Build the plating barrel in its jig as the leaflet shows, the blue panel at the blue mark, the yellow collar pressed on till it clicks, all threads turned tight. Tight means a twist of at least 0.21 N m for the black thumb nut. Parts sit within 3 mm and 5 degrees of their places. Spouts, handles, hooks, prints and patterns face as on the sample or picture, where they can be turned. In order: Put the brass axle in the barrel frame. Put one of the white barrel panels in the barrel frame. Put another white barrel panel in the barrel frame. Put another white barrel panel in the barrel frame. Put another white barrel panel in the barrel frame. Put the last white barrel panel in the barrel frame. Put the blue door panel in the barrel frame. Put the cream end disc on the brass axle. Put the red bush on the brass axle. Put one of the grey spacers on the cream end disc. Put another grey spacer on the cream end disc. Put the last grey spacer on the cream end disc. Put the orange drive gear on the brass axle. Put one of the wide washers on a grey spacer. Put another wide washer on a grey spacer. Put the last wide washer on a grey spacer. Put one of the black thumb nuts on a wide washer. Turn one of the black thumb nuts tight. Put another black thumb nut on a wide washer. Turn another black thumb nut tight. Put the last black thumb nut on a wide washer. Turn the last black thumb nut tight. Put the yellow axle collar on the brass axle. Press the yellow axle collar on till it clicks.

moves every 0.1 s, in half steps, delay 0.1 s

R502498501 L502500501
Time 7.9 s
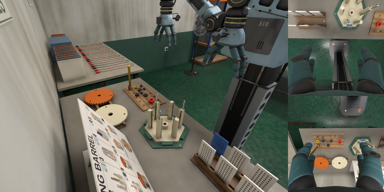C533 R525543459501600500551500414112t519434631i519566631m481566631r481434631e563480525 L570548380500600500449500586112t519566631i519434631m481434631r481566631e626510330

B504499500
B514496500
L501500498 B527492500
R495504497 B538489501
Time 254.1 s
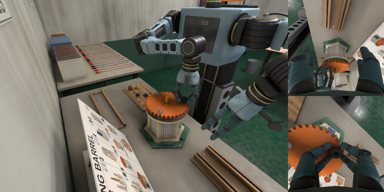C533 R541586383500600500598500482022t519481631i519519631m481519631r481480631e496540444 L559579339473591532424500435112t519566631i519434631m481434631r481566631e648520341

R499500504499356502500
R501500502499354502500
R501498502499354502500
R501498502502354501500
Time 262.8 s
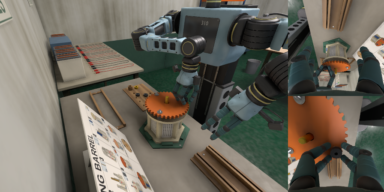C533 R541586383500600500574500567023t519481631i519520631m481520631r481481631e495535444 L559579339473591532424500435112t519566631i519434631m481434631r481566631e648520341

R501500504500354500500
R501500504502352501500e501490498
R501500504502352501500
R501498502500354500500
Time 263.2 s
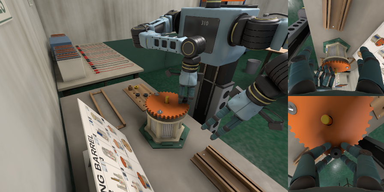C533 R541586383500600500499499600023t519481631i519520631m481520631r481481631e495533444 L559579339473591532424500435112t519566631i519434631m481434631r481566631e648520341

R499498502500354500500
R499498502500354500500
R499500504499354502500
R501500502500354500500
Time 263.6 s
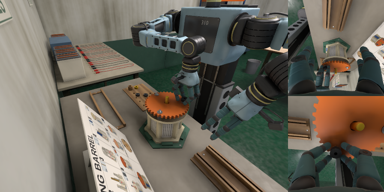C533 R541586383500600501425499566023t519481631i519520631m481520631r481481631e494530443 L559579339473591532424500435112t519566631i519434631m481434631r481566631e648520341

R501498502500354500500
R501498502500354500500
R501498502500354500500e500498500
R499500502500354500500
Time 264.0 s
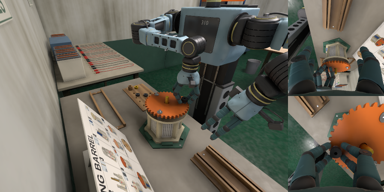C533 R541586383500600500401500489023t519481631i519520631m481520631r481481631e494528443 L559579339473591532424500435112t519566631i519434631m481434631r481566631e648520341

R499500504500354500500
R499500504500354500500
R501498504499354502500
R501498502501352502500
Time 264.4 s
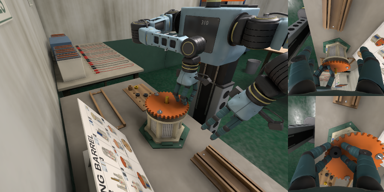C533 R541586383500600500442500419023t519481631i519520631m481520631r481481631e494527443 L559579339473591532424500435112t519566631i519434631m481434631r481566631e648520341

R501498502501352502500
R501498502502354501500
R501500502500362500500
R501500502500400500500
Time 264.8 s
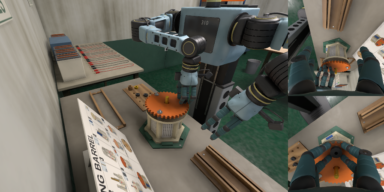C533 R541586383499600500522500402023t519481631i519520631m481520631r481481631e494525443 L559579339473591532424500435112t519566631i519434631m481434631r481566631e648520341

R499500504500444500500
hold
hold
R501498502
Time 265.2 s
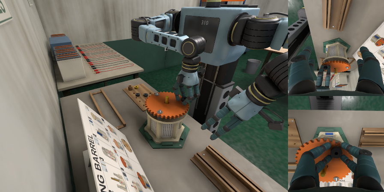C533 R541586383500600500553500415023t519481631i519520631m481520631r481481631e494525443 L559579339473591532424500435112t519566631i519434631m481434631r481566631e648520341

hold
Rt500504500i500496500m500496500r500504500
R501498502500502500500
Rt500504500i500496500m500496500
R501500502500502500500t500504500i500496500m500496500r500504500
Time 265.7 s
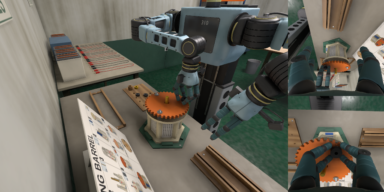C533 R541586383500600500553500415016t519484631i519516631m481516631r481484631e494525443 L559579339473591532424500435112t519566631i519434631m481434631r481566631e648520341

R501500502500502500500t500504500i500496500m500496500r500504500
Rt500504500i500496500m500496500
R499498502500504500500t500504500i500496500m500496500r500504500
R499498502500510500500t500502499i500496499m500496499r500504499
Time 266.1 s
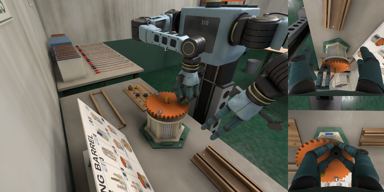C533 R541586383500600500552500414007t519489631i519512631m481512631r481488631e494525443 L559579339473591532424500435112t519566631i519434631m481434631r481566631e648520341

R499498502500536500500t500512494i500482491m500482491r500518491
R501500502498578499500t500514493i500479489m500480489r500520489e502512499
R501498502498616499500t500511495i500484492m500485493r500514493
R499498502498636499500t500510495i500483491m500486492r500515492
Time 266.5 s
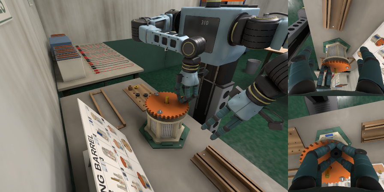C533 R541587383500600500519500402000t519494628i519507629m481506628r481494628e494526443 L559579339473591532424500435112t519566631i519434631m481434631r481566631e648520341

R499496502498644499500t499509495i500483490m500484491r500517490
R499496502498646499500t499511494i500481489m500482489r500519489
R501496502498646499500t499512494i500479487m500480488r500521487
R501496502498646499500t499514492i500477485m500478486r500523485
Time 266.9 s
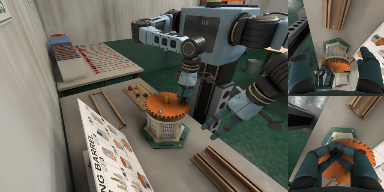C533 R541587383500600500441500420000t519494628i519506629m481505628r481494628e494527443 L559579339473591532424500435112t519566631i519434631m481434631r481566631e648520341

R501496502498646499500t499513493i500478486r500523486
R501496502498646499500m500478487
R501496502498646499500i500480488m500479488r500522487
R501496502498646499500
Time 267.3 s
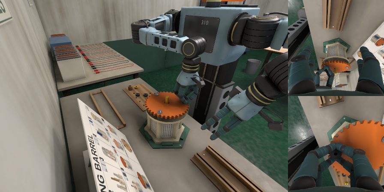C533 R541587383499600500401499490000t519496627i519504628m481505628r481494628e494528443 L559579339473591532424500435112t519566631i519434631m481434631r481566631e648520341

R501496502498646499500t499510495i500481488m500480488r500521488e502516501
R501496502498646499500i500482489m500481489r500520489
R501496502498646499500t499509496i500483490m500482490
R501496502498646499500i500484490m500483490r500519490
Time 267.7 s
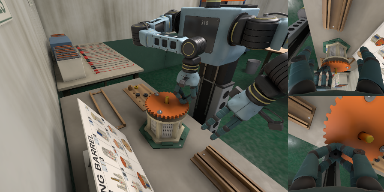C533 R541587383500600501426499567000t519496628i519505628m481505628r481494629e495531443 L559579339473591532424500435112t519566631i519434631m481434631r481566631e648520341

R499496502498646499500t499508496i500485491m500484491r500518490
R499498502498646499500t499507497i500486492m500485492r500516492
R499498502498646499500t499506497i500488493m500487493r500514493
R499498502500646500500t499505498i500489494m500488494r500513494
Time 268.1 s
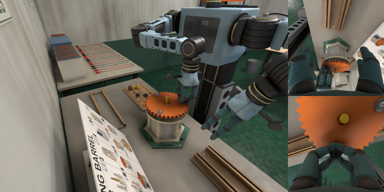C533 R541587383500600500500500600000t519496628i519505629m481505629r481494629e495533444 L559579339473591532424500435112t519566631i519434631m481434631r481566631e648520341

R499498502500646500500i500490495m500489495r500512494e507518498
R499498502500646500500t499504498i500491495m500490495r500511495
R499498502500646500500t499504499i500491496m500491496r500510496
R499498504500646500500t499503499i500492496m500492496r500509496
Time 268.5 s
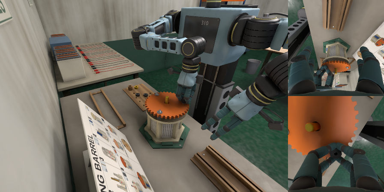C533 R541587383500600500574500568000t519496628i519506629m481506629r481494629e495536444 L559579339473591532424500435112t519566631i519434631m481434631r481566631e648520341

R499498504500646500500i500493497m500492497r500508497
R499498504500646500500t499502499i500494497m500493497r500507497
R499498504500648500500t499501500i500495498m500495498r500505498e510526501
R499498504500646500500t499500501i500496499m500496499r500504499
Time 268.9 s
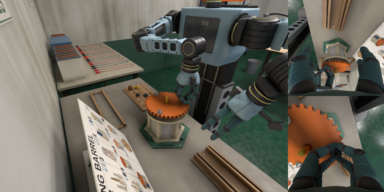C533 R541587383500600500600500491000t519495629i519506630m481507629r481494629e496539444 L559579339473591532424500435112t519566631i519434631m481434631r481566631e648520341

R499498504500622500500i500497499m500497499r500503499
R499498504500576500500t500499500i500498499m500498499r500502499
R499500504500536500500m500498500r500501500
Rt499498501i500499500m500499500r500499500
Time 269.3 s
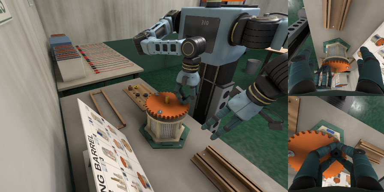C533 R541587383500600501581500441000t519495629i519507630m481508630r481494630e497542444 L559579339473591532424500435112t519566631i519434631m481434631r481566631e648520341

Rt499498501
Rt499498501i500499500
Rt499498501i500500499m500500501
Rt500495501i500502500m500503501r500497501
Rt500491501i500507500m500507501r500492501
R499500502500496500500t500488501i500510501m500511501r500488501
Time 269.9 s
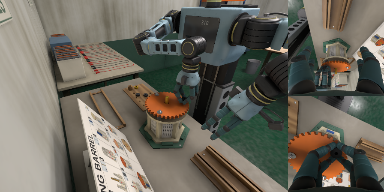C533 R541587383500600501580500439001t519492630i519509630m481509631r481492630e497542444 L559579339473591532424500435112t519566631i519434631m481434631r481566631e647520341

Ri500511501m500511501
R504498501500494500500i500509500m500510500
R503498503500486500500i500504500m500504500
R501498504499448502500i500501500m500501500
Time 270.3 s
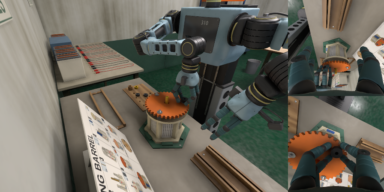C533 R541587383500600501581500441022t519481631i519520631m481520631r481482631e497542444 L559579339473591532424500435112t519566631i519434631m481434631r481566631e648520341

R501500504500406500500i500499500m500499500
R501500504500372500500
R501500502500358500500
R499498502500354500500
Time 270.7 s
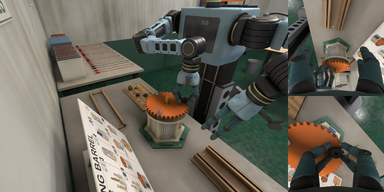C533 R541587383500600500599500490022t519481631i519519631m481520631r481481631e496538444 L559579339473591532424500435112t519566631i519434631m481434631r481566631e648520341

R499498502500354500500
R499498502500354500500
R501498502499354502500e499486498
R501500504499354502500
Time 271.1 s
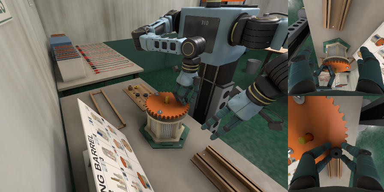C533 R541587383500600500574500567022t519481631i519519631m481520631r481481631e495535444 L559579339473591532424500435112t519566631i519434631m481434631r481566631e648520341

R501500504499354502500
R499500504502354501500
R499498502502352501500
R501498502502352501500
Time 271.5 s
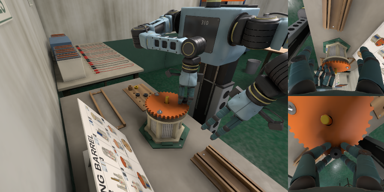C533 R541587383500600500500500600022t519481631i519519631m481520631r481481631e495532443 L559579339473591532424500435112t519566631i519434631m481434631r481566631e648520341

R501498502500352500500
R501498504500354500500
R501498502500354500500e501492498
R499498502500354500500
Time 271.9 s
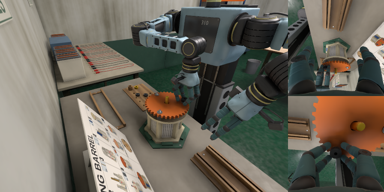C533 R541587383500600501425499567022t519481631i519519631m481520631r481481631e494530443 L559579339473591532424500435112t519566631i519434631m481434631r481566631e648520341

R501500502500354500500
R501500504500354500500
R501500504500354500500
R499498502500354500500
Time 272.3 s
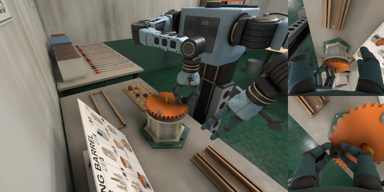C533 R541587383500600500401500489022t519481631i519519631m481520631r481481631e494528443 L559579339473591532424500435112t519566631i519434631m481434631r481566631e648520341

R499498502500354500500
R501498502500352500500
R501500504500352500500
R501500502499352502500e503498497
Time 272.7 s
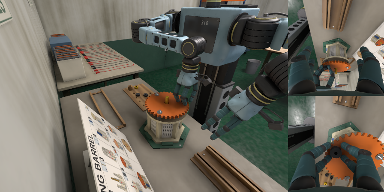C533 R541587383500600500442500419022t519481631i519519631m481520631r481481631e494526443 L559579339473591532424500435112t519566631i519434631m481434631r481566631e648520341

R499500502501354502500
R499498502501354502500
R499498502502362501500
R501498504500400500500
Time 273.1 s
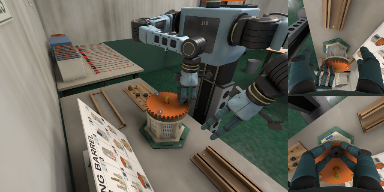C533 R541587383499600500531500405022t519481631i519519631m481520631r481481631e494526443 L559579339473591532424500435112t519566631i519434631m481434631r481566631e648520341

hold
R501500504500480500500
hold
hold
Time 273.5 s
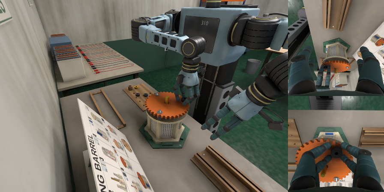C533 R541587383500600500553500415022t519481631i519519631m481520631r481481631e494525443 L559579339473591532424500435112t519566631i519434631m481434631r481566631e648520341

R501498502
Rt500505500i500495500m500495500r500505500
hold
R501498502500502500500t500505500i500495500m500495500r500505500
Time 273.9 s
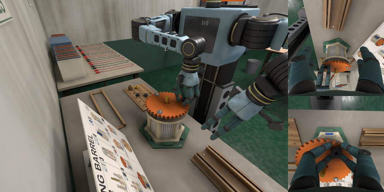C533 R541587383500600500553500415016t519484631i519516631m481517631r481484631e494525443 L559579339473591532424500435112t519566631i519434631m481434631r481566631e648520341

Rt500505500i500495500m500495500r500505500
Rt500505500i500495500m500495500r500505500
R500500500500502500500t500503499i500496499m500495499r500504499
R499500502500506500500t500510495i500484492m500484492r500516492
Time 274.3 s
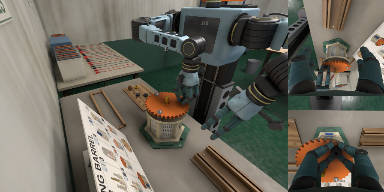C533 R541586383500600500552501415006t519490631i519512631m481511631r481488631e494525443 L559579339473591532424500435112t519566631i519434631m481434631r481566631e648520341

R499500502500510500500t500511494i500481490m500482490r500519490
R501498502498536499500t500509495i500484492m500487493r500514493
R501498504498578499500t499509496i500484492m500487494
R499496504498616499500t499510495i500483491m500485492r500512494
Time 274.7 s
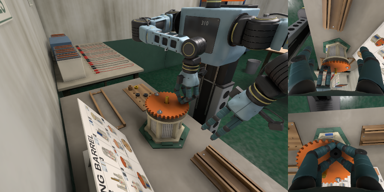C533 R541587382500600500536500407000t519493629i519508629m481507629r481494628e494526443 L559579339473591532424500435112t519566631i519434631m481434631r481566631e648520341

R499496502500636500500t499511495i500482491m500483491r500515493
R499496502500642500500t499512494i500480489m500480489r500518491e502514501
R501496502498644499500t499514493i500479488m500478487r500520489
R501496502498646499500t499514492r500521487
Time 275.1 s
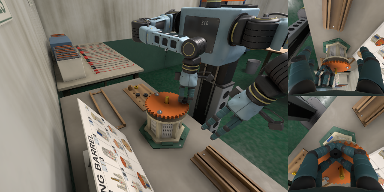C533 R541587382500600501459501409000t519493629i519506628m481506629r481494629e494527443 L559579339473591532424500435112t519566631i519434631m481434631r481566631e648520341

R501496502498646499500t499515493r500520488
R501496502498646499500t499514493i500482489m500480488r500519489
R501496502498646499500t499513494i500482490m500480489r500518490
R499496502498646499500t499512494i500483491m500481489
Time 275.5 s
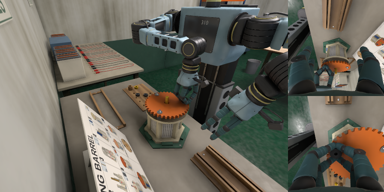C533 R541587383500600500405500469000t519494629i519506628m481506629r481495629e494529443 L559579339473591532424500435112t519566631i519434631m481434631r481566631e648520341

R499498502498646499500t500511495i500484492m500482490r500516492
R499498502498646499500t500510495i500485492m500483491r500515492
R499498502498646499500t499509496i500487493m500485492r500513493
R499498502498646499500i500488494m500486493r500512494
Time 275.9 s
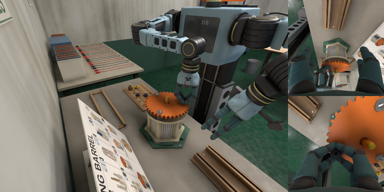C533 R541587383500600500413500550000t519493629i519506629m481506629r481494629e494530443 L559579339473591532424500435112t519566631i519434631m481434631r481566631e648520341

R499498502500646500500t499508497i500489495m500487494r500511495
R499498502500648500500t500507497i500490496m500488494r500510496
R499498502500648500500i500491496m500489494r500509496e504518499
R499498502498646499500t499506497i500492496m500490495r500507496
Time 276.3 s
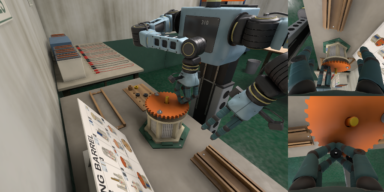C533 R541587383500600500479500598000t519493630i519507630m481507629r481494629e495532443 L559579339473591532424500435112t519566631i519434631m481434631r481566631e648520341

R499498502498646499500t499504498i500494497m500492496r500506498
R499498502500646500500i500495498m500493497r500504499
R499498502500646500500t500503499i500495498m500494497
R499498502500646500500r500504498
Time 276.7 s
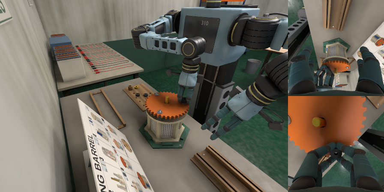C533 R541587382500600500558500581000t519493630i519507630m481507630r481494630e495535444 L559579339473591532424500435112t519566631i519434631m481434631r481566631e648520341

R499498502500646500500i500496498r500503498
R499498502498646499500m500495498r500502499e508524500
R499498502498646499500t499502499i500497499r500501500
R499498502498646499500
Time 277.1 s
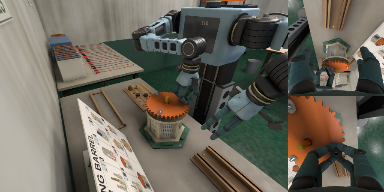C533 R541587382500600500599500511000t519493630i519508630m481508630r481493630e496538444 L559579339473591532424500435112t519566631i519434631m481434631r481566631e648520341

R499498502498646499500m500496498
R501500502500622500500
R499498502500578500500r500501499
Rt499501499i500498499
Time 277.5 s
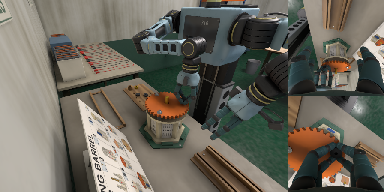C533 R541587383499600500583501444000t519493630i519508630m481507630r481493630e497541444 L559579339473591532424500435112t519566631i519434631m481434631r481566631e648520341

Ri500499500m500498499r500499500
Rt500502499i500498499m500496498r500501500
Rt500505498i500495497m500493497r500504498
Rt500504498
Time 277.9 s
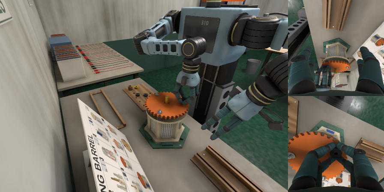C533 R541587382499600501580501440000t519493630i519508630m481507630r481493630e497542444 L559579339473591532424500435112t519566631i519434631m481434631r481566631e648520341

Rt500501499i500498499m500498499r500501499
R501498502498498499500t500498500i500501500m500502500r500498500
Rt499496500i500504500m500504500r500496500
R501498502500498500500t499494500i500506500m500506500r500494500
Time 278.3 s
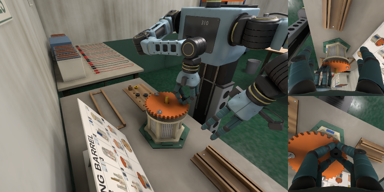C533 R541587382500600500580500440003t519490629i519509629m481509630r481491629e497542444 L559579339473591532424500435112t519566631i519434631m481434631r481566631e648520341

R499498504500496500500t499490501i500511501m500511501r500489501
R501498502500486500500t500490502i500512502m500511502r500488502
R501500502500448500500t500494501i500511501m500507501
R501500502500404500500t500498501i500504501m500502501r500497501
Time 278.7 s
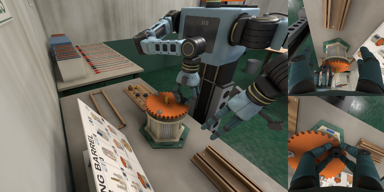C533 R541587382500600500585500448023t519481631i519520631m481519631r481481631e497541444 L559579339473591532424500435112t519566631i519434631m481434631r481566631e648520341

R501500504502372501500i500499500
R499498504502358501500
R501498504502356501500
R501498502500354500500
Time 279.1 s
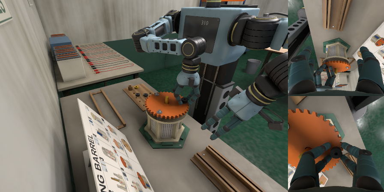C533 R541587383500600501598500521023t518481631i519520631m481519631r481481631e496537444 L559579339473591532424500435112t519566631i519434631m481434631r481566631e648520341

R501498502500354500500
R499498502499354502500e499486498
R501500504499354502500
R501500504500352500500
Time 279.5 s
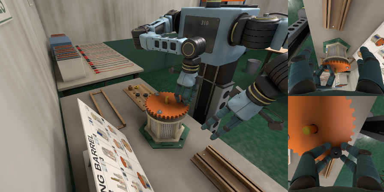C533 R541587382500600500550500586022t518481631i519519631m481519631r481481631e495534443 L559579339473591532424500435112t519566631i519434631m481434631r481566631e648520341

R501500502500352500500
R499498502500354500500
R499498502500354500500
R499498504499354502500
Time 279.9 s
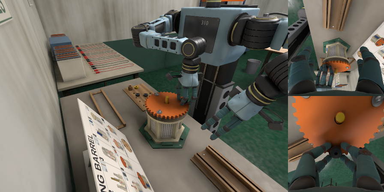C533 R541587382500600500459500591022t518481631i519519631m481519631r481481631e495531443 L559579339473591532424500435112t519566631i519434631m481434631r481566631e648520341

R501500504500354500500
R501498502499354502500
R499498502502354501500e503494497
R501498502502352501500
